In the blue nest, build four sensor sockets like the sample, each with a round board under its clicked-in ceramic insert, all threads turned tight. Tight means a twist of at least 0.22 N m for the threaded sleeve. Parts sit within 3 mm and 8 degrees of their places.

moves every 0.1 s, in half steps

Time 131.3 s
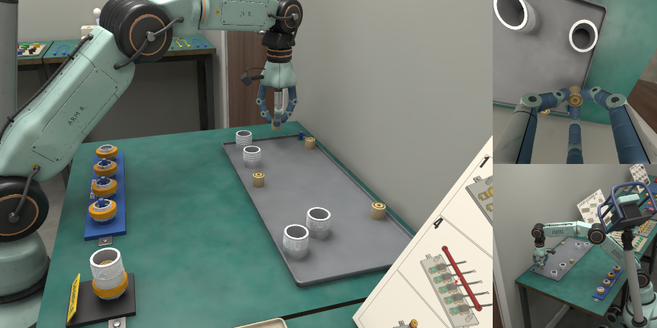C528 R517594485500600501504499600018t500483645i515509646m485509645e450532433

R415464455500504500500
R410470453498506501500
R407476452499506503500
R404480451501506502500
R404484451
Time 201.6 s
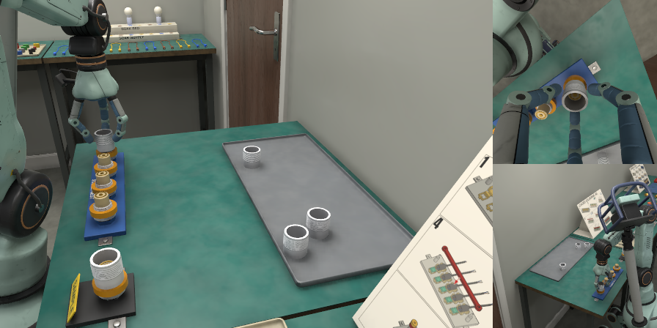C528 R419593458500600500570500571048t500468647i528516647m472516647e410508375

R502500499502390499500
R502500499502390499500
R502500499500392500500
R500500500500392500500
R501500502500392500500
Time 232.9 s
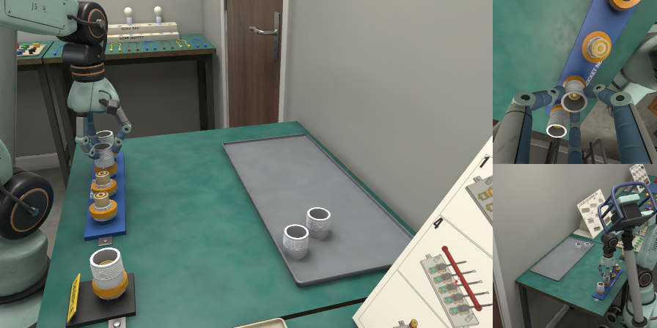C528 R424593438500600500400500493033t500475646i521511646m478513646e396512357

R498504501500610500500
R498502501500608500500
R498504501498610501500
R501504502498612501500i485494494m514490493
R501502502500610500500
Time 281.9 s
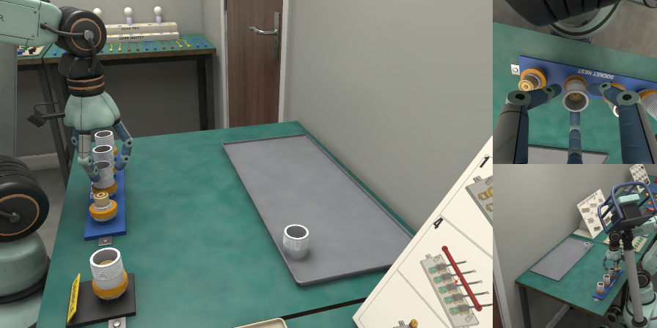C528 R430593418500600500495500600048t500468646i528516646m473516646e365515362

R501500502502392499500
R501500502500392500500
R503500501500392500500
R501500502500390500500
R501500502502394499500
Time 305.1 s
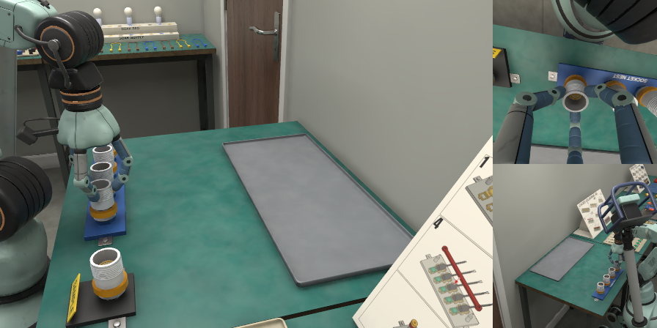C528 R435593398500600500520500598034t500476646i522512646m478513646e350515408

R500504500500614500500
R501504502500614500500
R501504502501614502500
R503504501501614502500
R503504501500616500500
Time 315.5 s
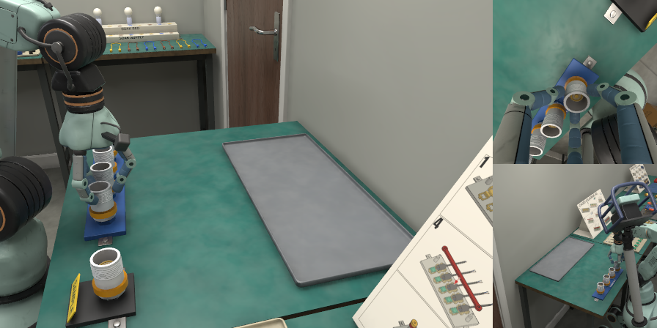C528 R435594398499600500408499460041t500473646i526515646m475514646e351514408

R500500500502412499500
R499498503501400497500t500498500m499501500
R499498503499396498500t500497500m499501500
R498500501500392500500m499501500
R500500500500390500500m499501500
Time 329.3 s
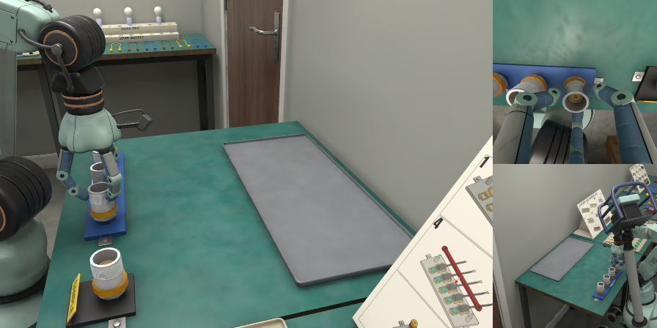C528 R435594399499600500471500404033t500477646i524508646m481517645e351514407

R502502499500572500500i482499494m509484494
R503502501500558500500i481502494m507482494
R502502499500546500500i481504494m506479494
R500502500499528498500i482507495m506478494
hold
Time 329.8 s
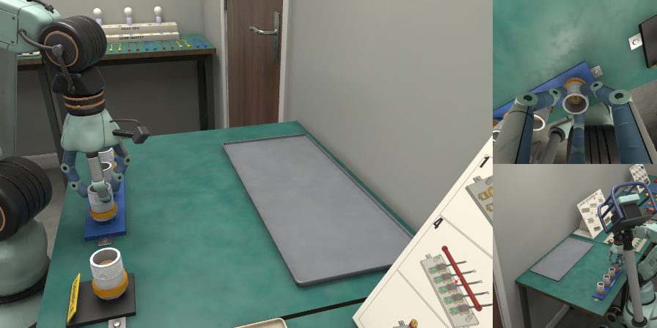C528 R435594398500600500430500429033t500478646i522505645m481520646e351514407

hold
R498500501t500507497i488503497m508485495
R498498501t500503499i496501499m502495499
Rt500499500i501501500m499501500
R500496500t500497500i502502500m497501500
R500492500t500495500i503504500m495502500
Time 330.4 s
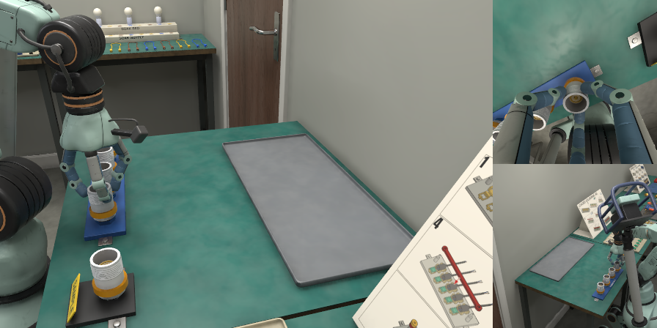C528 R435594398500600500429500429037t500476646i525505645m480521646e350514407

R500488500t500487500i509510500m488502500
R500472500t500489500i507511501m490499500
R503452501i505509501m494497500
R509432507t500498500i501505501
R520420514i500503501m499498501
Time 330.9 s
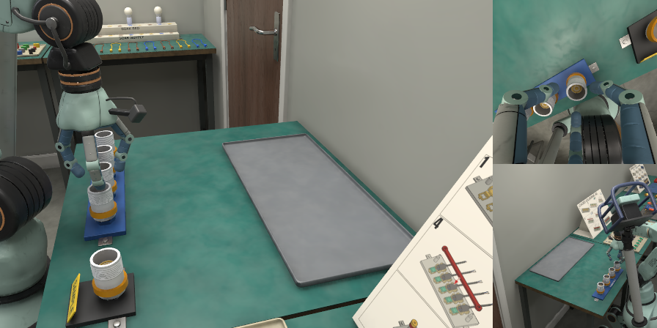C528 R436583399501600500429500430056t500464646i532516646m469520646e349515408

R534422523501500502500
R549432533
R552454536m500499500
R547474534
R532494522
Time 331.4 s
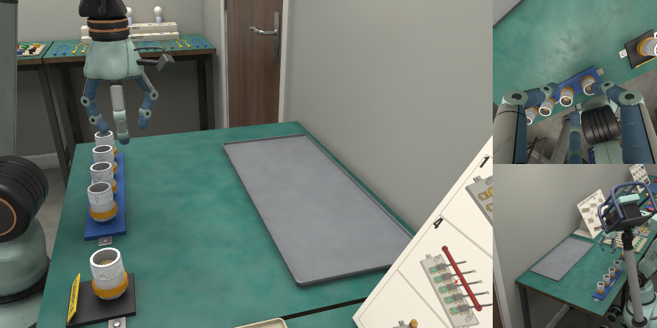C528 R447568407500600500429500430057t500464646i532518647m468519647e362509394

R516508513
R507508506
R503504501
hold
hold
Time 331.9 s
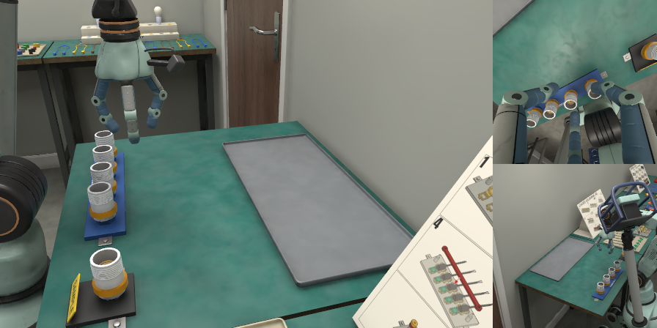C528 R450569409500600500429500430057t500464646i532518647m468518647e365508393

hold
hold
hold
hold
hold
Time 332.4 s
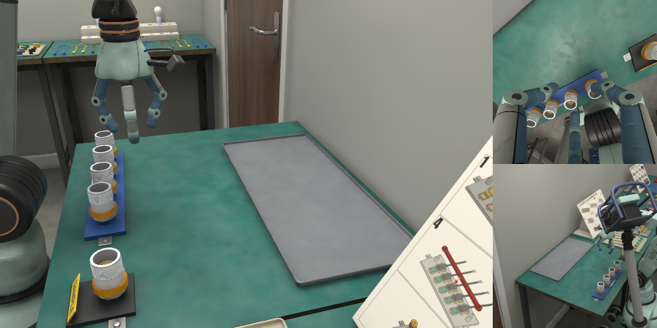C528 R450569409500600500429500430057t500464646i532518647m468518647e364508393

done
